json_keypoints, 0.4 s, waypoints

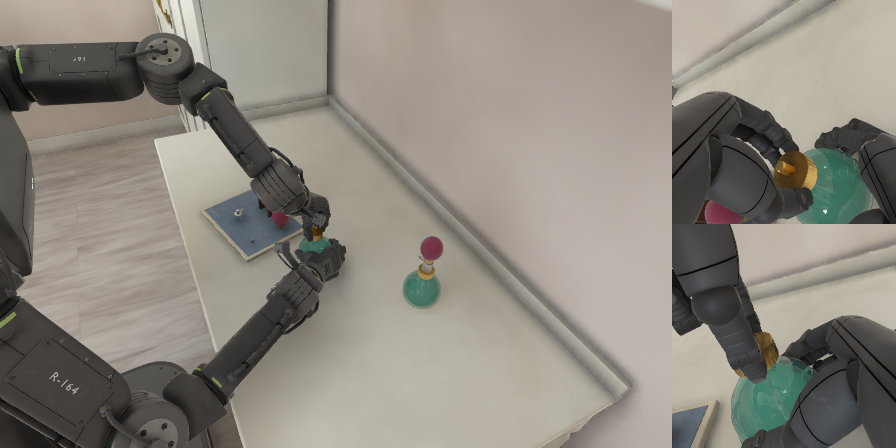R 564 -52 803, 9 88 -47, 100 -9 2, 64, tips 13 1 105, 17 77 106, 3 80 106, -10 77 103, -23 77 91. L 565 -49 849, 0 1 -100, -83 -56 0, 23, tips 13 -21 104, 20 -58 105, 5 -56 105, -8 -34 53, -17 -33 48. Base. Camera 302 -633 1446, 35 66 -67, 89 -45 2
{"right": {"points": [553.8, -157.8, 859.6, 522.3, -48.7, 802.2, 606.5, -56.1, 804.2], "thumb": [13.5, 1.4, 104.6], "index": [17.4, 76.7, 105.8], "middle": [3.2, 80.3, 105.9], "ring": [-10.3, 76.7, 102.6], "little": [-22.7, 76.7, 91.1]}, "left": {"points": [565.5, -49.4, 969.4, 547.1, -60.7, 849.4, 583.2, -36.6, 849.4], "thumb": [12.9, -20.7, 104.4], "index": [20.0, -57.6, 105.3], "middle": [4.6, -55.7, 105.1], "ring": [-8.2, -33.7, 52.9], "little": [-17.5, -32.7, 48.2]}, "base": [0.0, 0.0, 0.000]}

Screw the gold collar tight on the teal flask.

{"right": {"points": [553.7, -157.2, 858.5, 529.5, -48.9, 801.2, 598.6, -55.0, 802.5], "thumb": [14.9, 45.4, 94.5], "index": [15.5, 50.5, 103.4], "middle": [3.3, 67.3, 104.9], "ring": [-8.2, 69.1, 102.6]}, "left": {"points": [567.4, -48.1, 969.2, 552.7, -45.1, 849.3, 580.5, -51.0, 849.1], "thumb": [13.1, -38.7, 99.4], "index": [19.1, -48.5, 103.2], "middle": [4.4, -45.5, 102.1], "ring": [-8.2, -33.6, 49.8], "little": [-17.3, -32.7, 45.0]}, "base": [-0.1, 0.0, 0.000]}
